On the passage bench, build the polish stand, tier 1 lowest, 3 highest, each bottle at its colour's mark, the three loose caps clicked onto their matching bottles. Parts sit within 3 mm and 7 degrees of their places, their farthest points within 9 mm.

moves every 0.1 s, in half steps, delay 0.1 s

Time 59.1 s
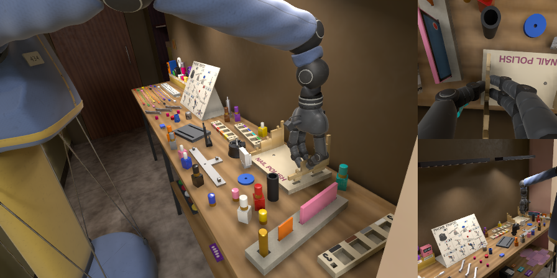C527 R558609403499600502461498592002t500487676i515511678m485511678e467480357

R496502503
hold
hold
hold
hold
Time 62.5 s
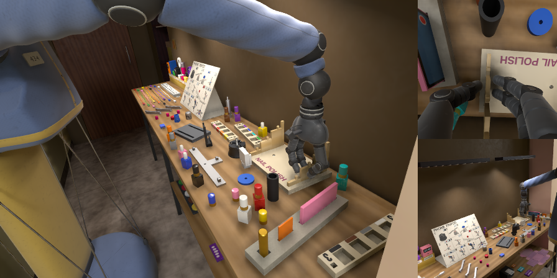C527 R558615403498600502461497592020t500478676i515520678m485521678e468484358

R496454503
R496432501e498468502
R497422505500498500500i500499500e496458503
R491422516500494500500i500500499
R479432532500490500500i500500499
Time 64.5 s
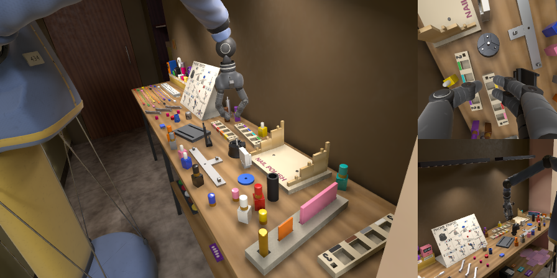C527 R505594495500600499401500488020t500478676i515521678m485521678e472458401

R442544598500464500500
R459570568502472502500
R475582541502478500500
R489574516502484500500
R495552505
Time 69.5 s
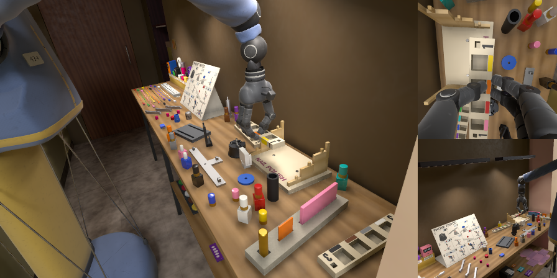C527 R531594423500600500407500462005t500489675i515516677m485516677e462461352

R519568448e503574473
R508568476
R503550493
R498522502
R496504503
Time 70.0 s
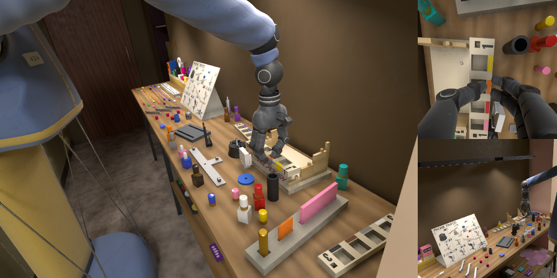C527 R534609415500600500408500462005t500489675i515516677m485516677e462473348

hold
hold
hold
hold
hold
R497494505
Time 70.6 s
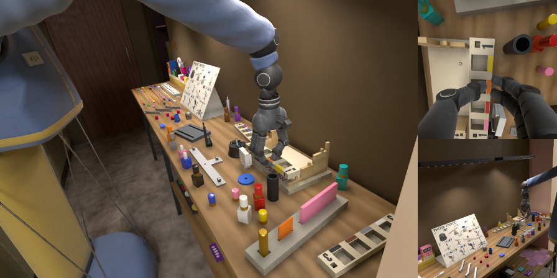C527 R534609415501600500408501462005t500489675i515516677m485516677e462473348

hold
hold
hold
R507504505
R516510507
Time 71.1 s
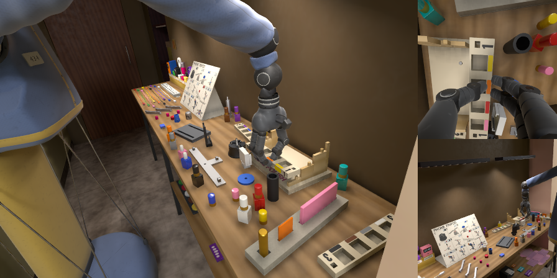C527 R535609416501600500408501462005t500489675i515516677m485516677e463473349

R511508506
R503500504502500500500
hold
hold
hold
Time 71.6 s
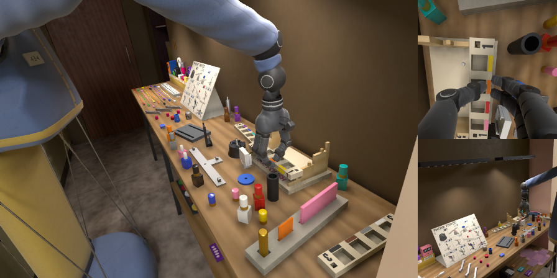C527 R536610416501600500408501462005t500489675i515516677m485516677e463475350

hold
R499498504
R498500502
R498506502
R498512500
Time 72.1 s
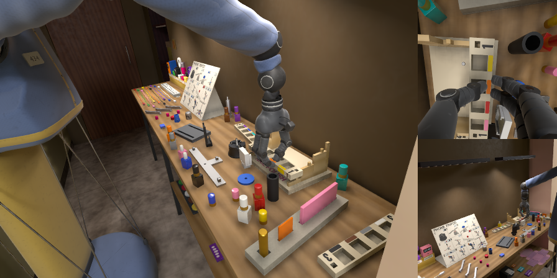C527 R537612417501600501408501462005t500489675i515516677m485516677e464475350

R498516502t500523488i500479491m500479491
R498514500
hold
hold
hold
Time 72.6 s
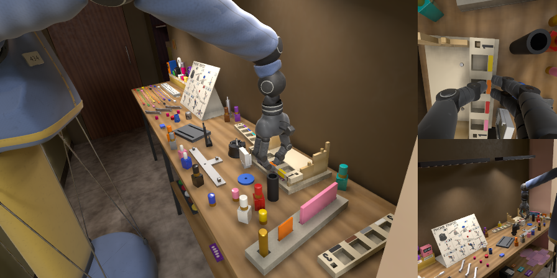C527 R537614417501600501408501462006t500488676i515517678m485517678e464477351

R496502503t500512495i500489496m500489496
Rt500499500i500499500m500499500
Rt500498500i500501500m500501500
Rt500497500i500502500m500503500
Rt500497500i500503500m500503500
Rt500496501i500503500m500503500
R496500501t500496501
Rt500495501i500500499m500499500
R496486501t500495501i500499500
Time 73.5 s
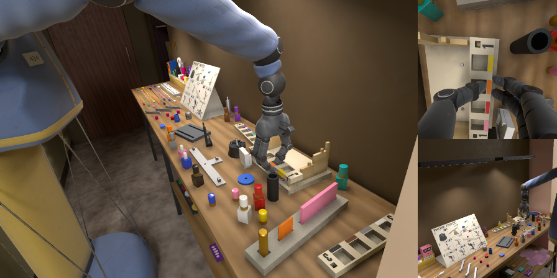C527 R537614417501600501408501462013t500485675i515520678m485521678e464477350

R496460501
R497430509498510500500t500496501
R498410521498530500500
R493414542500550500500m500501500e503470518
R492434568500564500500t500498500i500501500
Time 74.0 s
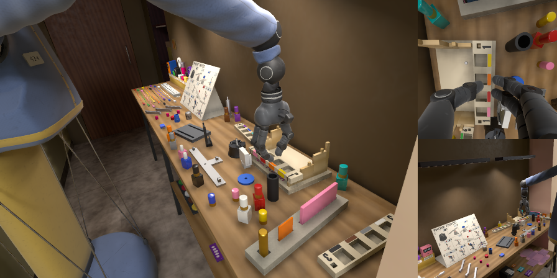C527 R537600419501600500403501475017t500480676i515520678m485519678e463470350

R491460587500572500500
R492482593500576500500
R492496589500578500500
R491498585500580500500e524506567
R490498581500580500500e523498571
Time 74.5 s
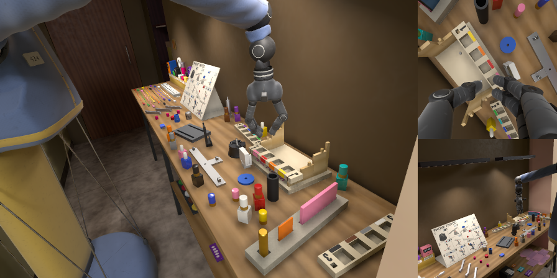C527 R535594443501600500412501547019t500478676i515520678m485520678e468472363

R492494579500578500500e521496569
R489498577500580500500e518502564
R493498574502580498500e517512560
R493498572500580498500e513502561
R492496570502580500500e513504563
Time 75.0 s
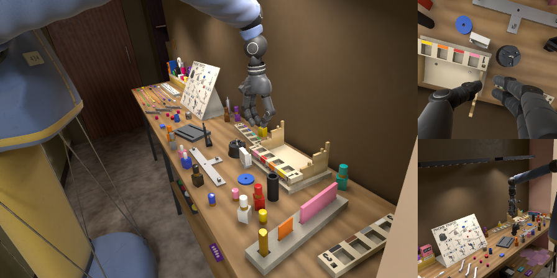C527 R533594460501600499457501590019t500478676i515520678m485520678e472471380

R493494574502580500500e513514561
R491498573500580500500e509506563
R491498575500578498500e510508567
R492496579500578498500e510518565
R492500579502580498500e506508570
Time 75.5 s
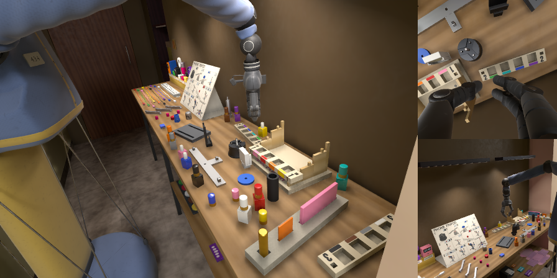C527 R531593479500600499527501596020t500478676i515520678m485520678e475472396

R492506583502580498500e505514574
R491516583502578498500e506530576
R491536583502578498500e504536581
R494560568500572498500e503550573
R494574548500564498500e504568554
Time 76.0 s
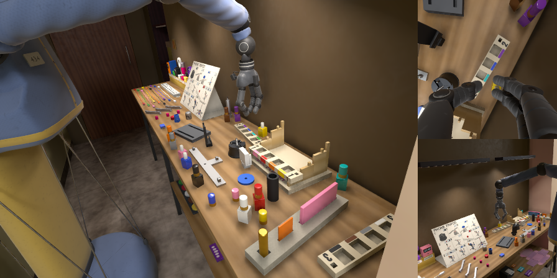C527 R530599500500600499583501556020t500478676i515520678m485520678e476478415

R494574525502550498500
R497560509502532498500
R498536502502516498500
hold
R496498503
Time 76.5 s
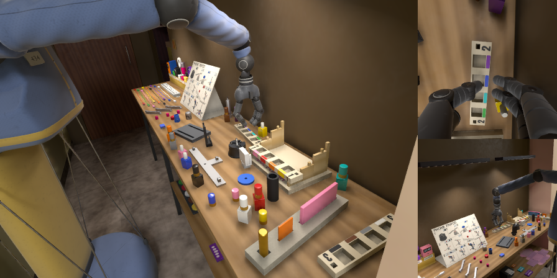C527 R530615505500600499596500526020t500478676i515521678m485520678e476490418

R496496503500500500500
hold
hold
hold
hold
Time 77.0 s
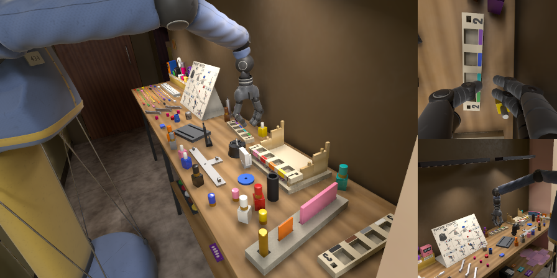C527 R529614505500600499596500526020t500478676i515520678m485520678e476490418

hold
R498486500
R496476503
R487472506
R474478511
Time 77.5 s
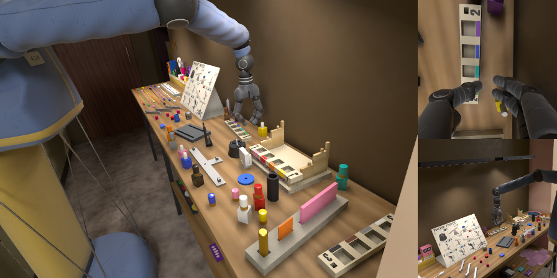C527 R529611505500600500596500526020t500478676i515520678m485520678e476488417

R462490515
R456504516502500502500e500506498
R468520512
R485524507
R494518503500498500500
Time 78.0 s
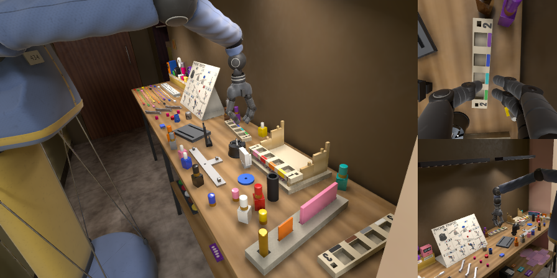C527 R521612508500600501596500526020t500478676i515520678m485520678e476489416

hold
hold
hold
hold
R498510502
R498520502500500502500
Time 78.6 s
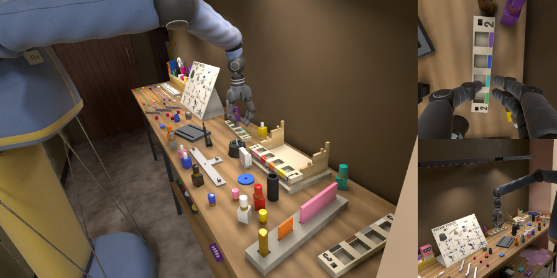C527 R521614508500600501596500527020t500478676i515520678m485520678e476490416

R498530500
R500530500t500503500i500496500m500497500
R498526500m500496500
R498518500t500503500i500496500m500496500
R496508501t500503500i500495500m500496500
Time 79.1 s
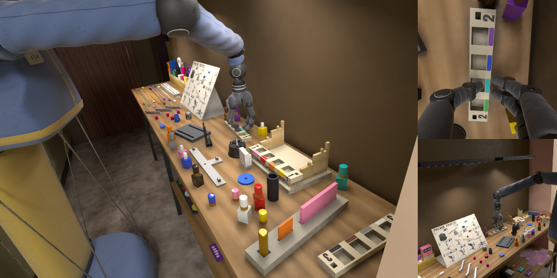C527 R521622508499600501596501527014t500481676i515517678m485517678e476495417

Rt500503501m500496500
Rt500503501i500501500m500501500
Rt500504501i500501500m500501500
Rt500505500
Rt500505500
Rt500501500i500499500m500499500
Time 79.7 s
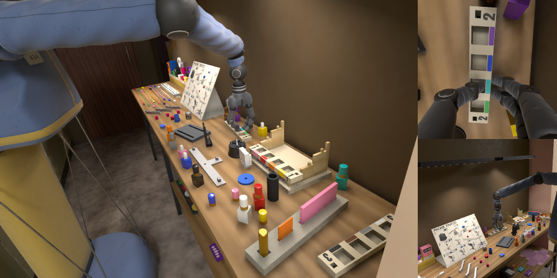C527 R521622508498600501596502527009t500486677i515517679m485517678e476495418

Rt500510496i500491497m500491497
Rt500519490i500483493m500483493
R498492502t500526485i500478490m500478490
R498476502t500525486e504486499
R498448502
R496424501
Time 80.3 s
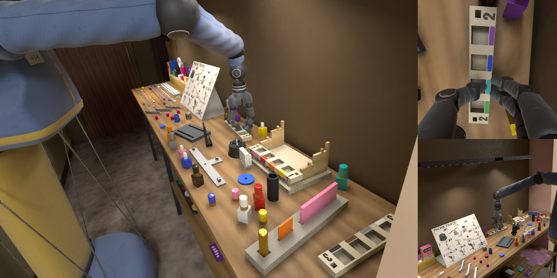C527 R521619508498600501596501527005t500488675i515515678m485515678e476492417

R496396501500498498500e499442486
R498384498500492500500e496428491
R503398483500470500500
R510426464498446502500
R514462445498430502500
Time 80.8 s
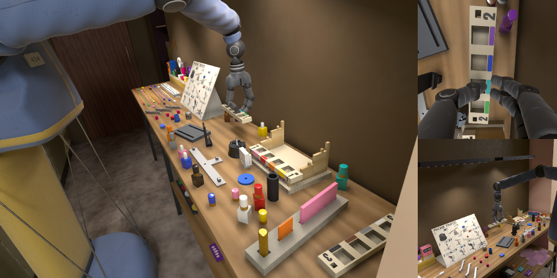C527 R522595505500600501591500541005t500488675i515515678m485515678e475474411

R515484436498422502500e496464466
R515496434500416500500e496466466
R513494439500414500500e495466470
R510498445500416500500e494472477
R511496449498418500500e493470481
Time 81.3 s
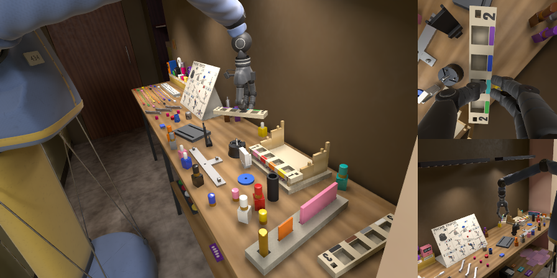C527 R526592489499600500541500591005t500488675i515515678m485515678e474464401

R511496449498418500500e493472483
R511496449500416500500e493472485
R511496449500416500500e491470485
R511494449500418500500e492470487
R510496452500418500500e492472489
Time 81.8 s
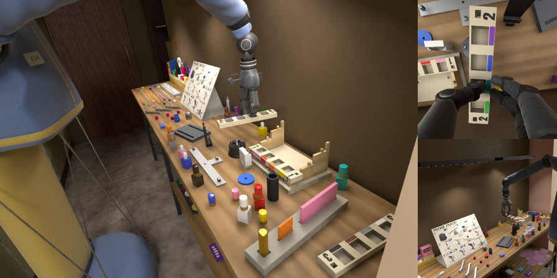C527 R530592474499600500461500592005t500488675i515515678m485515678e471455395

R512496451500416498500e490468490
R511496449498416498500
R511494447498416500500
R511496447500418500500
R512496443500418500500e490474490
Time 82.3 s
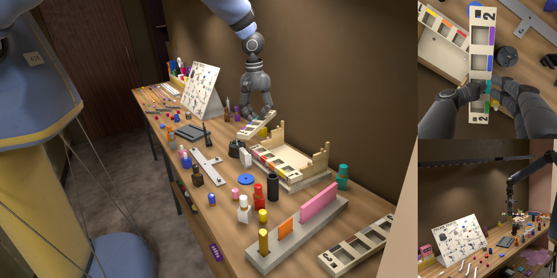C527 R533592462500600500412500547005t500488675i515515678m485515678e468446392

R513496437500416500500e489472494
R517494434500416500500e489472494
R518494422500418500500e489480482
R521496413500426498500e493498461
R518512418500452498500e504534440
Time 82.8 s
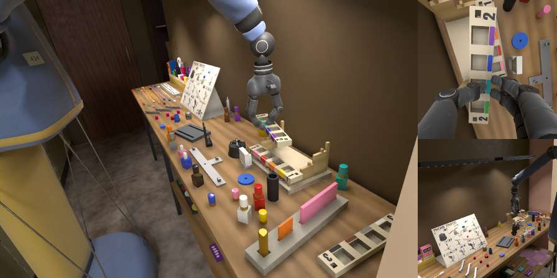C527 R538592444500600501403500476005t500488675i515515678m485515678e464439386

R516526432500480498500e511560435
R509538460500496500500e515572450
R501538486e517568472
R496522501e512544490
R497506505498500498500e509524503
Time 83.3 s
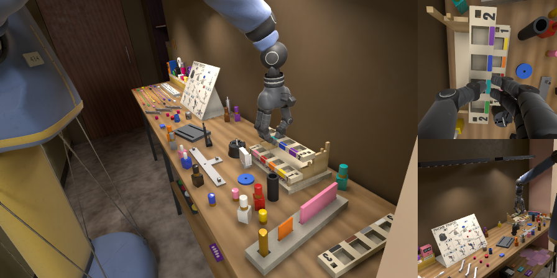C527 R541601432500600501408501461005t500488675i515515678m485515678e467451374

R496496503
hold
hold
Rt500524488i500478490
hold
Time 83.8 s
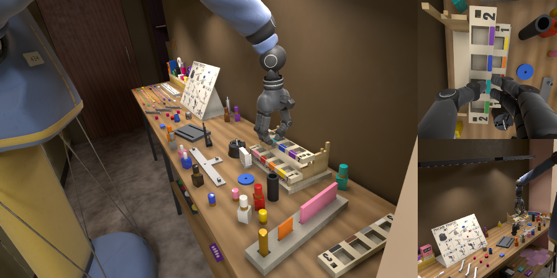C527 R541601432501600500408501461005t500488676i515515678m485515678e467452374

R498496500
hold
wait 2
R503500506
R506506509e511532506
R506510509e510536500
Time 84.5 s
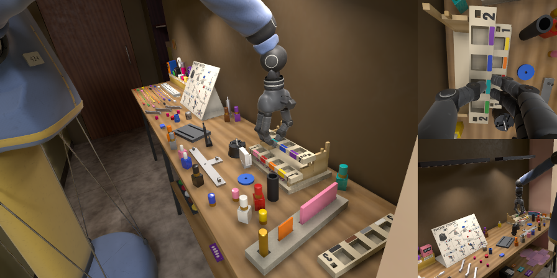C527 R542601432501600500408501461005t500488676i515515678m485515678e467453374

R503510506e510536498
hold
hold
R496496503
hold
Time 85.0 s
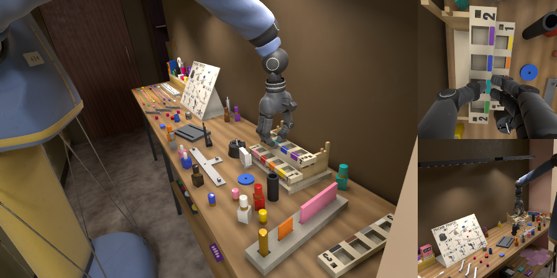C527 R543603433501600500408501461005t500488676i515515678m485515678e468457373

hold
hold
R496498501e506520501
R496500501e505524495
R496508501e507532495
R498514502e508536497
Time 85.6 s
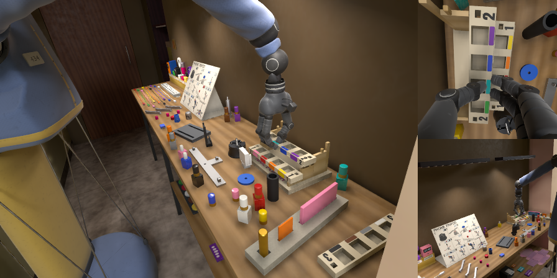C527 R543604433501600500408501461005t500488676i515515678m485515678e468459372

R498516502e508538497
R498514502e508538497
R498506500
R498504500
hold
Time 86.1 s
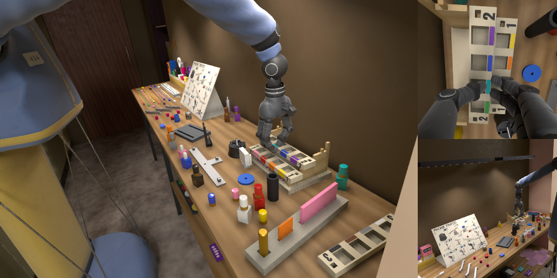C527 R543606433501600501408501461005t500488676i515515678m485515678e469464370

hold
R498500502
R498498500t500518492i500483493m500484493e504520499
Rt500506498i500494498m500494498
Rt500499500i500501500m500501500
R496498503t500498500i500502500m500502500
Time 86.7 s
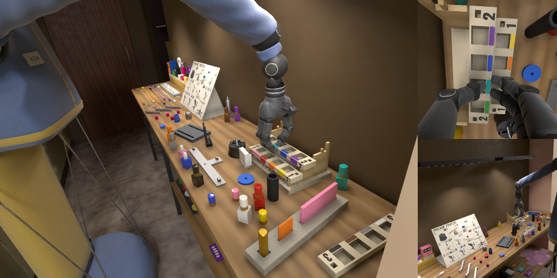C527 R543606433501600500408501462008t500486676i515517678m485517678e469466369

Rt500497500i500503500m500503500
Rt500496500i500504500m500504500
Rm500503500
Rt500496500i500501500m500501500
R498494502m500499500
R498472502e501514492
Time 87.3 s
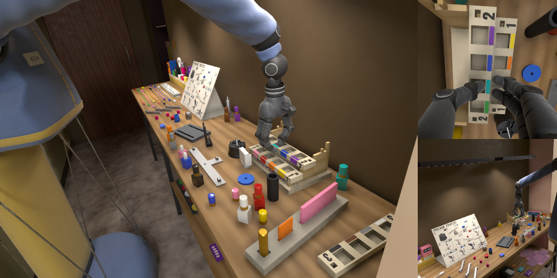C527 R543606433501600500408501461015t500482675i515520678m485520678e469466369

R498446500t500498501e494502481
R501434486500508500500t500498501m500501500e492492479
R504438467500514500500m500501500
R510462433498524500500
R521482403500536500500t500499500
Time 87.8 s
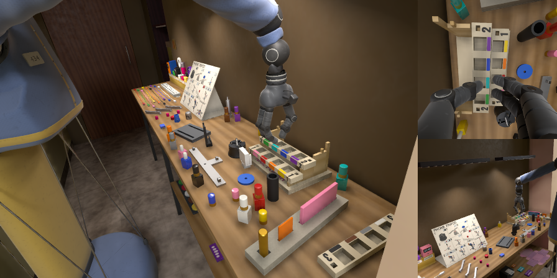C527 R544594428501600500405501468018t500480676i515520678m485520678e465463360

R527496379500550500500
R529498367500558500500t500499500e482524444
R528496363500566500500e480522447
R529494365500572500500
R529494365500574500500
